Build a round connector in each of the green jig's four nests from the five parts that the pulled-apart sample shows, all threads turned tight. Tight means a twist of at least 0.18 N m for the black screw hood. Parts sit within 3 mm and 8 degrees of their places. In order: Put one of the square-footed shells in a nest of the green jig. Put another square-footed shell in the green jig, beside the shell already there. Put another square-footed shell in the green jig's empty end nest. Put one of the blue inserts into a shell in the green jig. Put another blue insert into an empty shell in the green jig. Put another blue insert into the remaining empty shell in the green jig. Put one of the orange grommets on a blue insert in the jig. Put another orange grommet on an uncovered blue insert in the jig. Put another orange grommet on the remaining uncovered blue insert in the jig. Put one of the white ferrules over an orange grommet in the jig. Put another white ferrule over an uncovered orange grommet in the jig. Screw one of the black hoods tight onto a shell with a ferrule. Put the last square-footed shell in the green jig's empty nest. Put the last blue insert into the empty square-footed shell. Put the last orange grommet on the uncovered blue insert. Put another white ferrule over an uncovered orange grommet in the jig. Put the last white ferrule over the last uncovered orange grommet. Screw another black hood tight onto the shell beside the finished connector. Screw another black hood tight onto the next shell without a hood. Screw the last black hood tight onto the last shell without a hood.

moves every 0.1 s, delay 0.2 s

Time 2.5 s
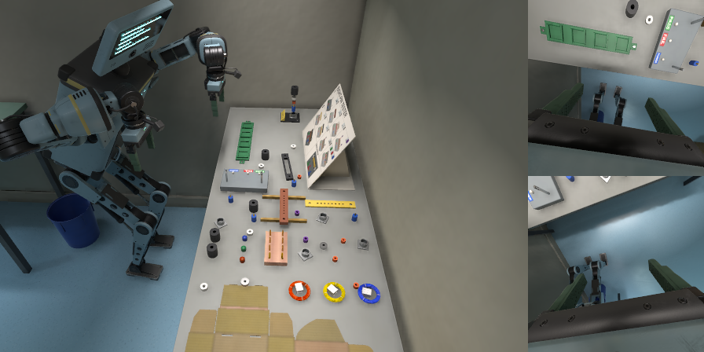C541 R402675482501600500487501401110e335631445 L454683575500600500488500401110e433641648

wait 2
B501498500
B503495500
B505492501
B507490501
B508488501
B509486501
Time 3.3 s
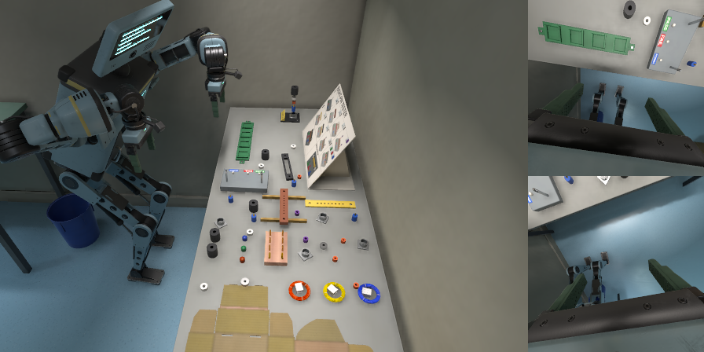C541 R403675480501600500487501401110e336631443 L455683572500600500488500401110e434641646

B510483501
B512481501
B513479502
B515477502
B516475502
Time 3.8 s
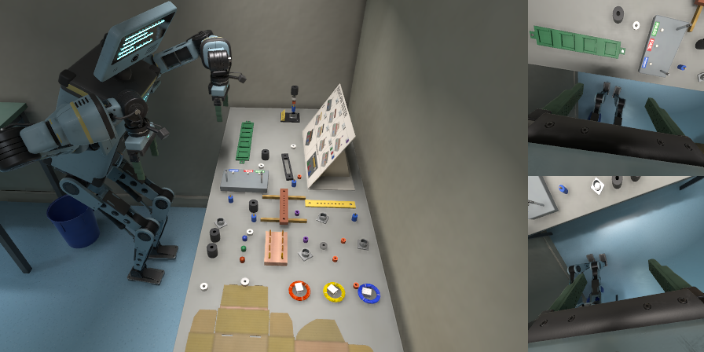C541 R408675469501600500487501401110e342631432 L460683562500600500488500401110e439641635

B517474502
B518472502
B519470502
B520468503
B521467503
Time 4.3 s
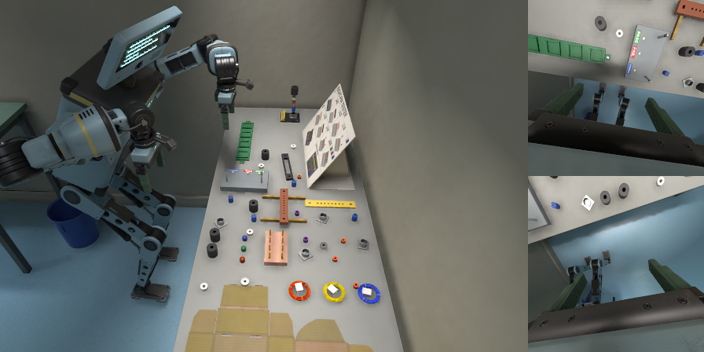C541 R417675454501600500488501401110e350631416 L468683547500600500489499401110e446641620

B522466503
B522464502
B523463502
B524462503
B525462503
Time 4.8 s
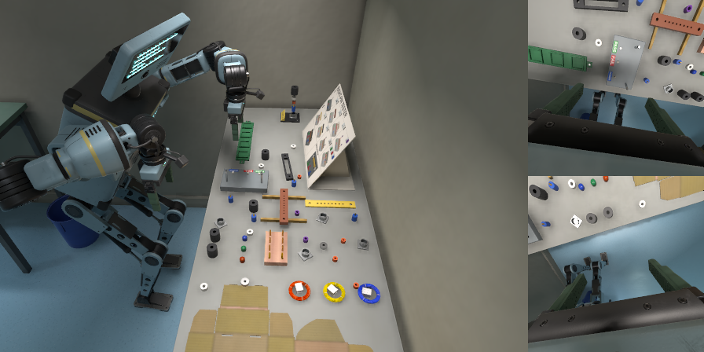C541 R428675435501600500489501401110e361631396 L477683528500600500490500401110e455641601

B525461503
B525461503
B525460503
B526460503
B526460503
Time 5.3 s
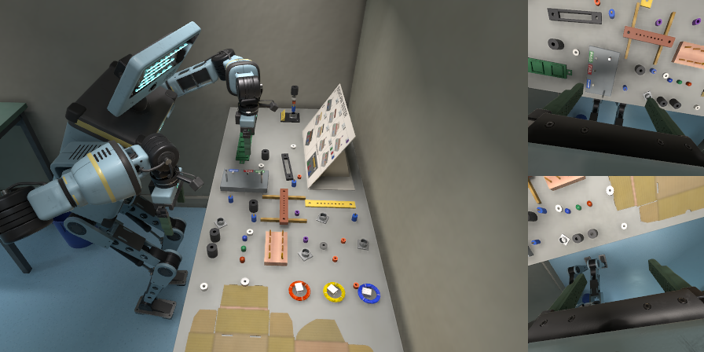C541 R440675413501600501490501400110e374631373 L489683507500600500491500400110e466641579

B526460503
B525460503
B525460503
B525461503
B525461503
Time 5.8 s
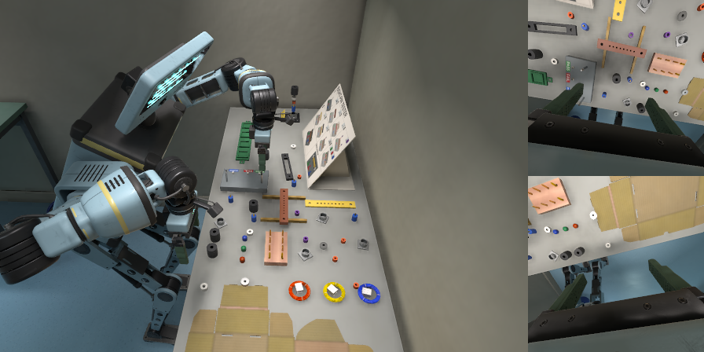C541 R452675393501600501491501400110e385631355 L500683488500600500492500400110e475641562

B524462503
B523463503
B523464503
B522465503
B521467503
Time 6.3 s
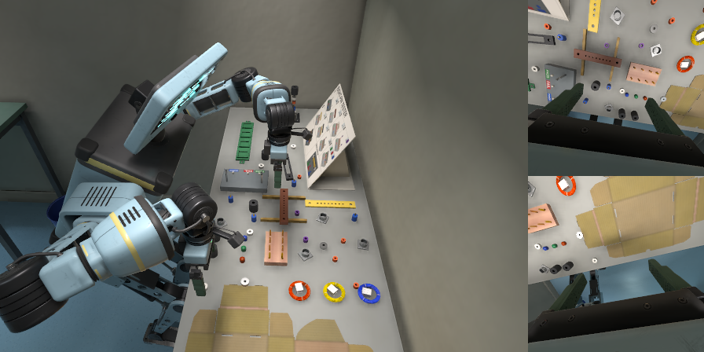C541 R465675372501600501492501400110e398631333 L511683467500600500493500400110e485641541

B520468503
B519470502
B518471502
B518473502
B516475502
